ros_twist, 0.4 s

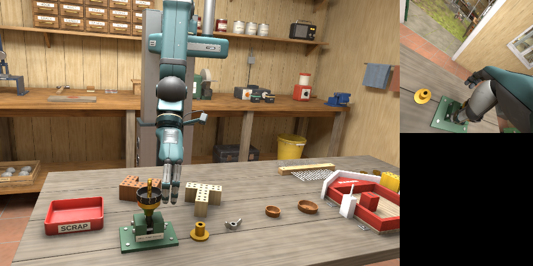R 686 -184 133, 1 0 -100, 95 -30 1, 74, tips 15 2 125, 21 91 126, 4 91 125. Base. Camera 1269 -359 445, -89 36 -28, 35 93 7

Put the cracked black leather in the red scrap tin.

twist: {linear: {x: -0.016, y: -0.093, z: -0.010}, angular: {x: 0.01, y: -0.01, z: -0.15}}
gripper: {position: 0.074}
thumb: {thumb_x: 0.000, thumb_y: 0.000, thumb_z: 0.000}
index: {index_x: 0.000, index_y: 0.000, index_z: 0.000}
middle: {middle_x: 0.000, middle_y: 0.000, middle_z: 0.000}
cmd_vel: {linear: {x: 0.000, y: 0.000}, angular: {z: 0.000}}
